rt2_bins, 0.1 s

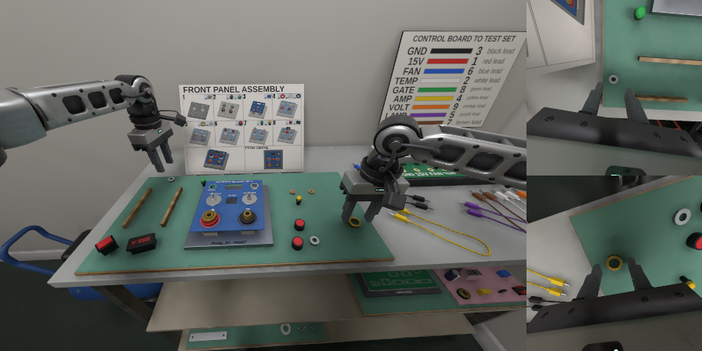R 397 -245 40, -1 0 -100, 4 100 0, 46. L 593 280 80, 0 0 -100, -99 16 0, 39. Base. Camera 127 -4 377, 80 -4 -60, -4 -100 0

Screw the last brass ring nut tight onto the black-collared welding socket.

0 128 128 125 128 127 128 148 128 128 128 128 128 128 165 128 128 128
